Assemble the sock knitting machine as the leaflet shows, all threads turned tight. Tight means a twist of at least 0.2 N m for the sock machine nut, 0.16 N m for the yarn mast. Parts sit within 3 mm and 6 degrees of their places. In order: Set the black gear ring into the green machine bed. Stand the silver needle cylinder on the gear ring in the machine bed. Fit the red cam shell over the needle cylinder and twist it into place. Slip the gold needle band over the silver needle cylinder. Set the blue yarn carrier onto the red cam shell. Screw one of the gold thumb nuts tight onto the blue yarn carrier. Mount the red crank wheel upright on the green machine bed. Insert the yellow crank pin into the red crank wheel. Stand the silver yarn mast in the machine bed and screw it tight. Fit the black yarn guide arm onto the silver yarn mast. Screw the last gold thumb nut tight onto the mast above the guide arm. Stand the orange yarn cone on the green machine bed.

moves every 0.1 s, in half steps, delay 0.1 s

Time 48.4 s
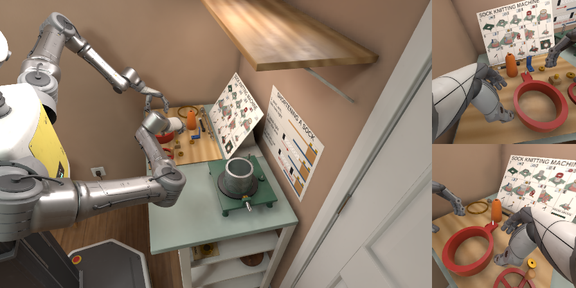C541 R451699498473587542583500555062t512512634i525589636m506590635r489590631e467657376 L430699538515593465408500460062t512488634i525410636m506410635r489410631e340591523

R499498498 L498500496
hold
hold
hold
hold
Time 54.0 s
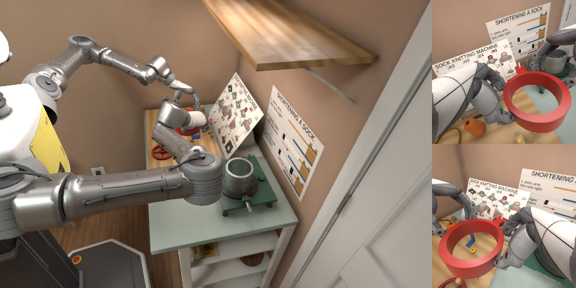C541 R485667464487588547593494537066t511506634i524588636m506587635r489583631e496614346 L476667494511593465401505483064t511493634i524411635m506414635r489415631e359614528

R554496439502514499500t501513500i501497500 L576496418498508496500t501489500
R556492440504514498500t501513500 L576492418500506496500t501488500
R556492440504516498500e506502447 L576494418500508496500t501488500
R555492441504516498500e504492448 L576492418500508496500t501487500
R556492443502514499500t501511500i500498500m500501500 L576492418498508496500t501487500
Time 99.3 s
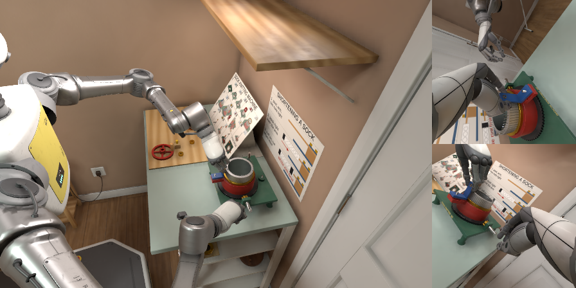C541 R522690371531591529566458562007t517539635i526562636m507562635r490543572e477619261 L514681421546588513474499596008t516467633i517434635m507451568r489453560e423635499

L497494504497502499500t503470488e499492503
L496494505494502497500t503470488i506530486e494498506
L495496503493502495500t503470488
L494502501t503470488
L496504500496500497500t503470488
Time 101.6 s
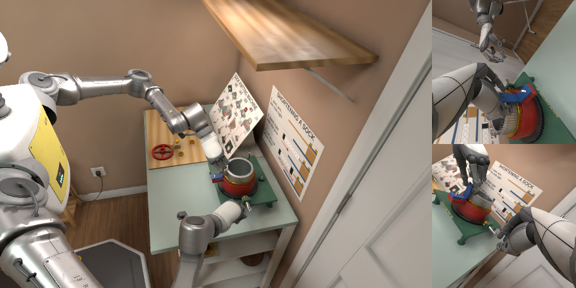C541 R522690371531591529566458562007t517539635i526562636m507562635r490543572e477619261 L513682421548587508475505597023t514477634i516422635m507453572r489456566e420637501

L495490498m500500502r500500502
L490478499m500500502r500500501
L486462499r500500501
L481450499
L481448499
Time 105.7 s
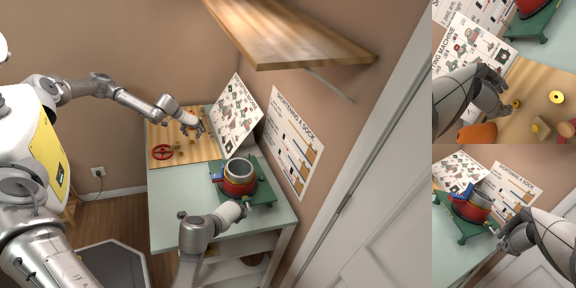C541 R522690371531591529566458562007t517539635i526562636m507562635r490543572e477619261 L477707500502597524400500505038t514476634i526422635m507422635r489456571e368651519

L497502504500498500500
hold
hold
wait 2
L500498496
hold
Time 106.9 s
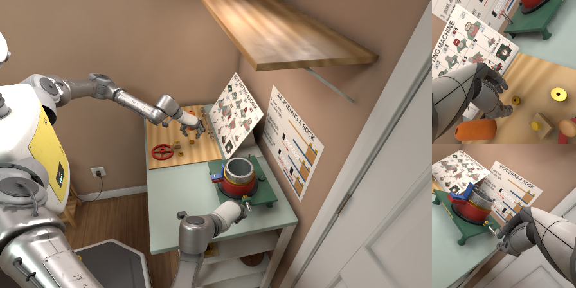C541 R522690371531591529566458562007t517539635i526562636m507562635r490543572e477619261 L477709501501597524400500503039t514477634i526422635m507422635r489456571e368653518

L498538501
L497530499
L497520499
L497510499
hold
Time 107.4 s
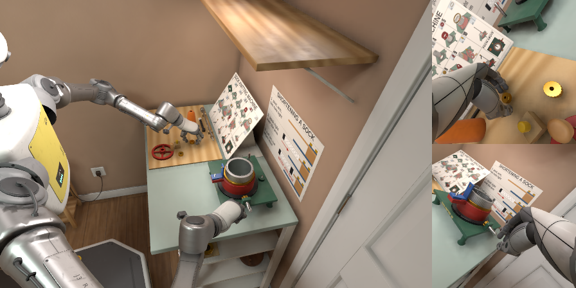C541 R522690371531591529566458562007t517539635i526562636m507562635r490543572e477619261 L477718502501597524400500503039t514477634i526422635m507422635r489456571e367658515

hold
Lt500498500i500501500m500502500
Lt501495500i500504500m500505500
Lt501492500i500507500m500508500
Lt502490500i500511500m500510500
Lt501497500i500510500m500505500
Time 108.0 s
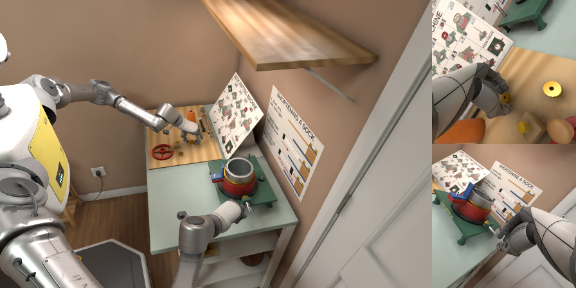C541 R522690371531591529566458562007t517539635i526562636m507562635r490543572e477619262 L477718501501597524400501503031t515472634i525424635m507426635r489456571e367658515

Lt500497500i500505500m500505500
Lt500501500i501500500m500501500
Lt501486496i499505498m500507497r500500499
Lt503472490i498512496m499513494r500500497
Lt504468487i498515495m499516493
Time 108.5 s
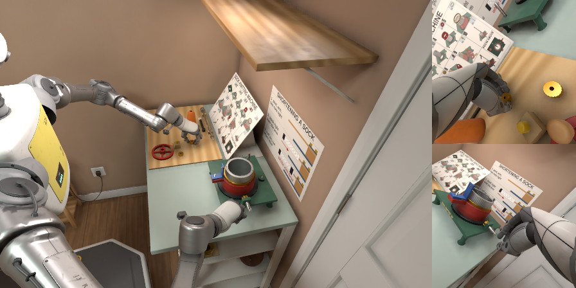C541 R522690371531591529566458562007t517539635i526562636m507562635r490543572e477619262 L477718501501597524400501503020t515468634i526432635m507432636r489456571e367658515

Lt503471488m499515493r500500497
Lt503472489m499516493r500500497
L497502499t502474490r500500497
Lt502475491i498513496m500515494r500500497
Lt502477491i498511496m501514494r500499497
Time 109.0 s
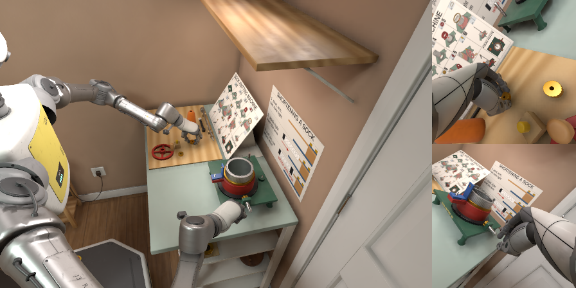C541 R522690371531591529566458562007t517539635i526562636m507562635r490543572e477619262 L477718502501597524400501503017t516465633i526433635m506432635r489456566e367658515

L497498499t501479493i498510497m501512495r500499497
L497478499t501480493i498509497r500499497
L498454492501502502500t501481494m499512495
L507434467500512500500t501484495i499507498m499510496r500499498e522462515
L515430435500522500500t500488497i499505499m499508497
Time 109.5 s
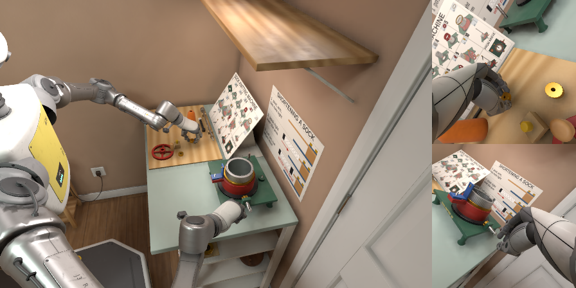C541 R522690371531591529566458562007t517539635i526562636m507562635r490543572e477619261 L477715501501597524400500503017t516466634i526433635m507432635r489455561e367656516

L517440409500530500500t500486496r500498499
L510452397500536500500t501483495i499507498m500510496
L505460391500538500500t501480493i499508497m500511495
L503464387498538501500t501481493
L503464387498538501500t501481494
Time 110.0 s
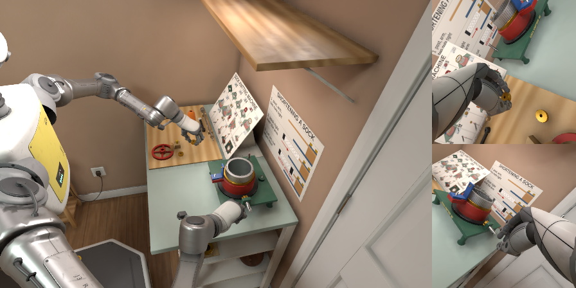C541 R522690371531591529566458562007t517539635i526562636m507562635r490543572e477619262 L481702482507597524403500526018t516467634i526433635m507432635r489453560e375651518

L504464389500538500500t501481494
L507464387499538498500t501479493i498509497m499512495
L513464389497538499500t501479493
L523464395498538501500t501479493
L536464399498538501500t501479493e591474471
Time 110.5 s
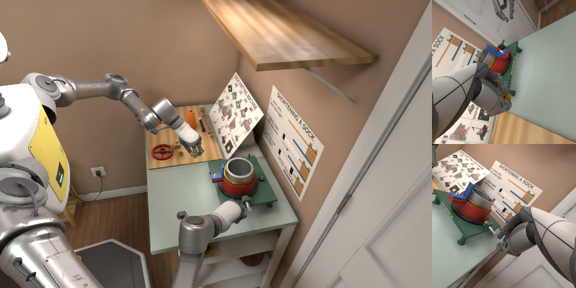C541 R522690371531591529566458562007t517539635i526562636m507562635r490543572e477619262 L483692450515597520419501559017t516466634i526433635m506432635r489453560e390650514

L554462407498536501500t501479493
L565462415499536498500t501479493
L572462423499532498500t501479493
L570468431497528499500t501479493
L553486451497522499500t501479493
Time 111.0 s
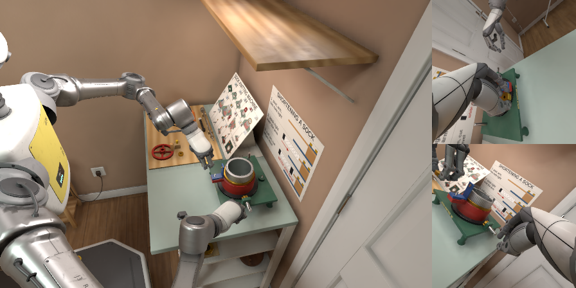C541 R522690371531591529566458562007t517539635i526562636m507562635r490543572e477619262 L497683427520597515442500581017t516466634i526433635m506432635r489453560e414642504

L532506471499514498500t501479493
L513512491499506498500t501479493
Lt500483495i499507498m500510496
L496500502t500486496i499505499m500509497
Lt500486496
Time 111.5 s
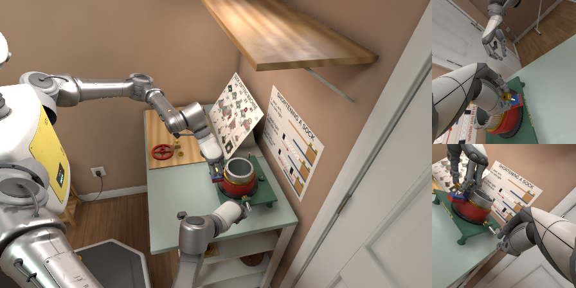C541 R522690371531591529566458562007t517539635i526562636m507562635r490543572e477619261 L506683419522597512451500587017t516466634i526433635m506432635r489453560e422640498

Lt500486496
L498498501t499486496m500509496
Lt499487496m500508496
L497498504t499487496
Lt499487496
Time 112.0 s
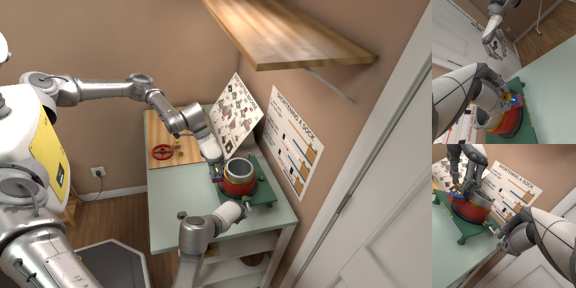C541 R522690371531591529566458562007t517539635i526562636m507562635r490543572e477619261 L506683419522597511451501587018t516467634i526433635m506432635r489453560e422640498

Lt499487496
Lt499486496
Lt499486496i499506498
L496502502t499485496m500509497
L498508501499500498500t499485496
L498512501t499485495
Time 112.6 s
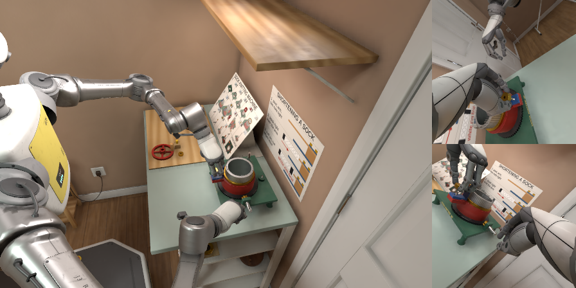C541 R522690371531591529566458562007t517539635i526562636m507562635r490543572e477619261 L506684419522597511451501587018t516467634i526433635m506432635r489453560e422640498

L497514499t499485495
L496514500t499486496
L496514502t499487496m500508496
L498508501t499486496
Lt499486496
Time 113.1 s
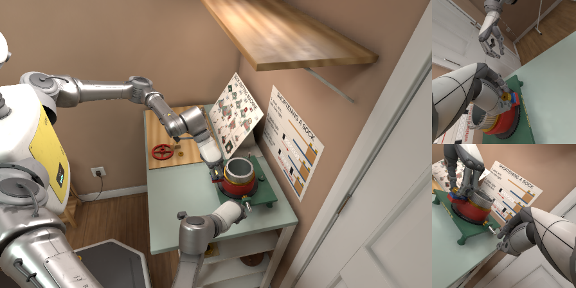C541 R522690371531591529566458562007t517539635i526562636m507562635r490543572e477619261 L506687419523597511451502587018t516467634i526433635m507432636r489453560e421643498

L496500502t499483495i498507498m500510496
Lt499485495i499506498m500509496
Lt499483495i499507498m500510496
L497500504501522502500t499483495i499507498
L500502504504564503500t499483495
L503502505504594503500t499486496i498506499m500509497
L504500507501606502500t499487496i499505498m500508497
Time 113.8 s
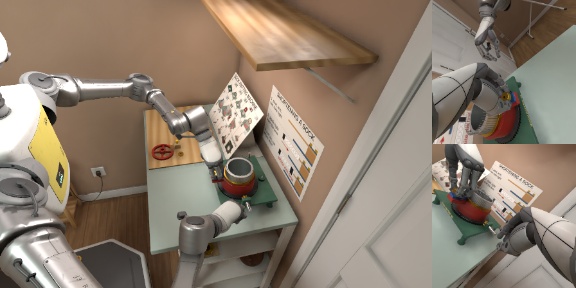C541 R522690371531591529566458562007t517539635i526562636m507562635r490543572e477619261 L506688419523597508469500595018t516467634i526433635m507432635r489453560e423638498

L504500507498610501500t499487496
L505500504498614501500t499488497m499507498
L504500503498608501500t499492498i499503499m500505498
L503498501498570501500t500498499i499501500m500502499
L499500498501518502500t500501500i499500500m501500500
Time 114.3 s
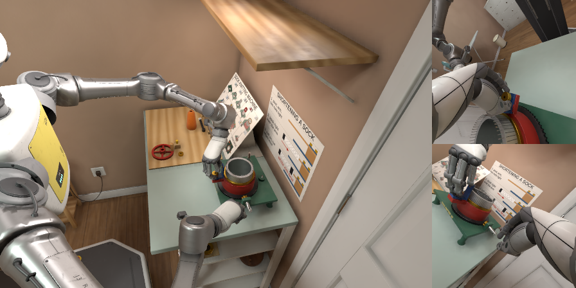C541 R522690371531591529566458562007t517539635i526562636m507562635r490543572e477619262 L507688420520597485559500581018t516467634i526432635m507432635r489453560e437632484

L497500499503454501500t500501500
L495500498502408499500t500501500i500499500m500499500
L493498499501388497500t500501500
L495498498499388498500t500502500i500499500m499498499
L496498493497392499500i500499500e453528539
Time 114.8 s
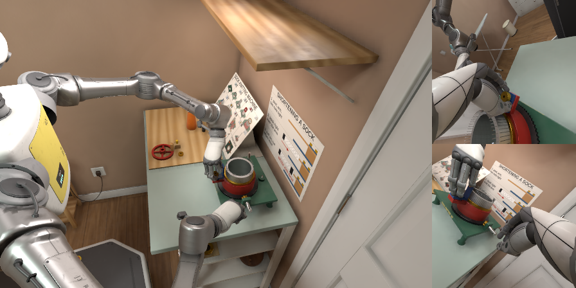C541 R522690371531591529566458562007t517539635i526562636m507562635r490543572e477619261 L507688420523597496522498597023t515469634i526430635m508429636r489453560e431633492

L497498490498396496500i500499500m499501499r500501502e458584507
L498496492498422496500t500497500m499500500r500504511e469590489
L498496496497460495500m500499500
L498496501498488496500
Lt500497500i500502500m500502500
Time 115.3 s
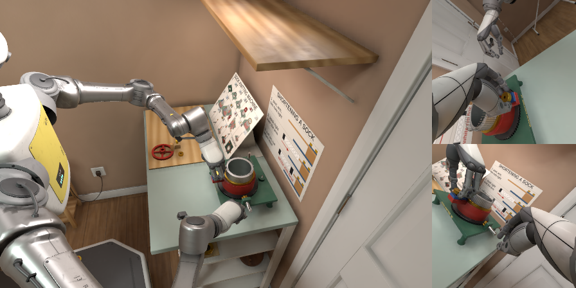C541 R522690371531591529566458562007t517539635i526562636m507562635r490543572e477619261 L507688419521597512452500588024t515469634i526428635m506428635r489457569e422646496

L496500502500528500500t501485496i499508498m500508498r500499498
L498500505503572501500t503472490i498514496m499514495r500500497
L500498509500602500500t503470487i498514495m499514494r500500497e539444488
L502496508498612501500t502477491i498510497m500511495r500500497
L503496505498616501500t502477491i498512496m500513495r500500497
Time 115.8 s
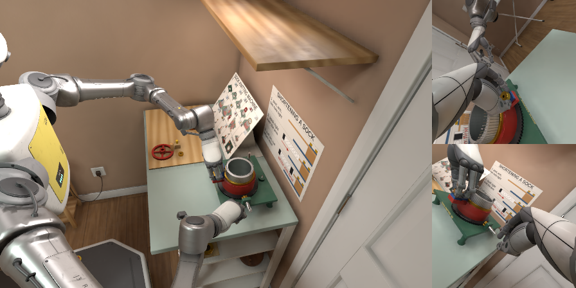C541 R522690371531591529566458562007t517539635i526562636m507562635r490543572e477619261 L506688420524597506480498598017t516465633i526432635m506430635r489457568e425638496

L502496504498618501500t501479492r500500497
L501494502498598501500t501488496i499507498m500507497r500500499
L499494498498556501500t500499500i500501500m500501500r500500502
L496494497500498500500t500500499i500499500m500499500
L495496498502438499500t500500499i500499500e463508549
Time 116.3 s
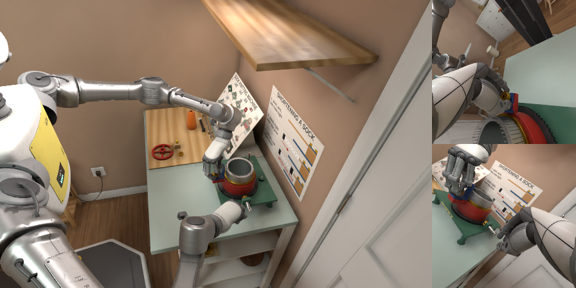C541 R523690371530591529566458562007t517539635i526562636m507562635r490543572e477619261 L507688420518597483567501574019t516466633i526431635m506430635r489457565e439634480

L493498499502398499500i500499500m500499500
L493498499500386500500t500501500i500499500
L495498496499386498500t500501500m500500499
L496500493499390498500e452558524
L498498492496402497500t499503502i499499501m501500500r500500504e462580500
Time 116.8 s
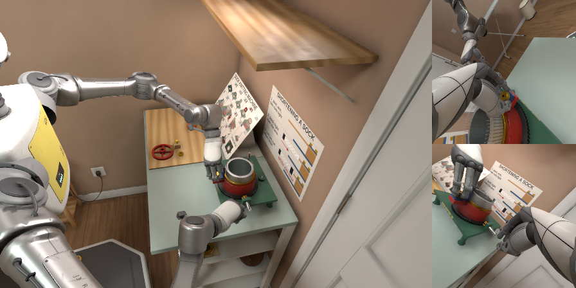C541 R522690371531591529566458562007t517539635i526562636m507562635r490543572e477619261 L506688420523597503496498600023t516467633i526428635m506427635r489457567e427636495

L498496496495436496500t500500502m501499501e479558491
Li500499500
L498498501t501492498i500506499m500504499
L498500501502512499500t502478492i499514496m499512496r500499497
L497502504503550501500t503473489i498517495m499515494r500500497
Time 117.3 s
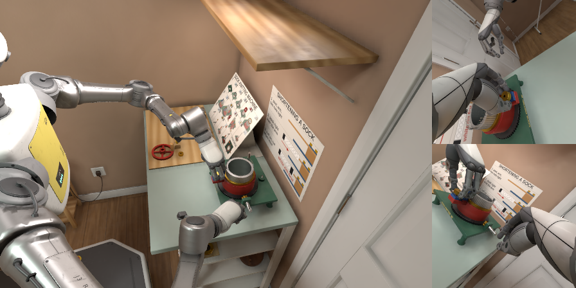C541 R522690371531591529566458562007t517539635i526562636m507562635r490543572e477619261 L506688419521597512451500587023t516467634i526428635m507427635r489457571e421646496

L498500508501588502500t502477491i498513496m499511496r500500497e530444500
L499500510498608501500t502477491i498513496r500500497
L499498507498612501500t502478492r500500497
L500498504498616501500t501479492r500500497
L500498504498614501500t501484494i498510497m500508497
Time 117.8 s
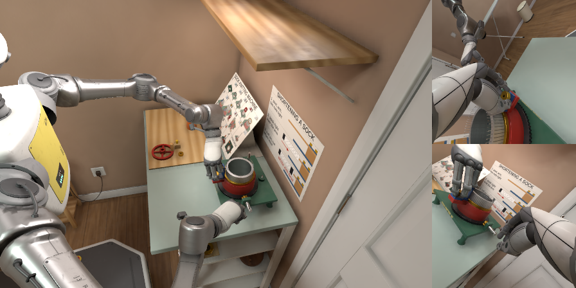C541 R522690371531591529566458562007t517539635i526562636m507562635r490543572e477619261 L507688420524597498510499600017t516464633i526431635m506430634r489456567e429637493

L498498501498578501500t500493498i499504499m500503499r500499500
L497498499501530502500t500499500i500499500m500499500r500500502
L495498498503466501500t500499500
L493498499503414501500t500499500i500499500m500499500
L491500500502388499500t500500499i500499500m500499500e432516580
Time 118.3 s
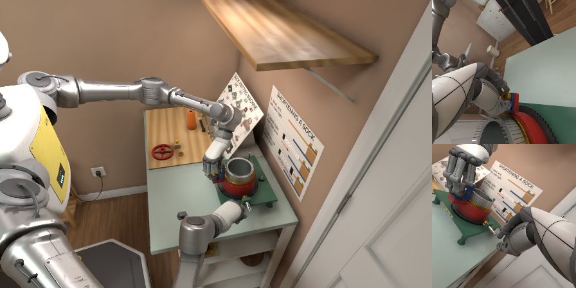C541 R522690371530591529566458562007t517539635i526562636m507562635r490543572e477619261 L507688419519597486560500580020t516466634i526430635m506429635r489456566e437634483

L493498499499386498500t500501499i500498500m500499500e437510568
L494498494499388498500e445538541
L498498492496390497500t499503501i499500500m501499500r500500503e456574510
L498498492496416497500t500499501r500500505e472568495
L498496496498458496500t500498500i499503500m501502500r500500504
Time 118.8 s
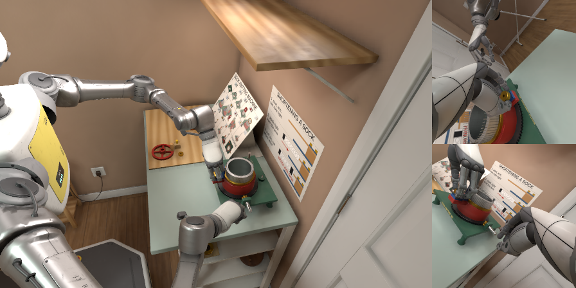C541 R522690371531591529566458562007t517539635i526562636m507562635r490543572e477619261 L506688419522597509468498595024t516467633i526427635m506427635r489456567e423643496

L497496499500488496500t501484495i499509497m500509497r500500499
Lt503472489i498516495m499515494r500500497
Lt502473489m499512495r500500497
L498498501500500500500t501479493i498511497m500509497r500500497
Lt501480493r500500497
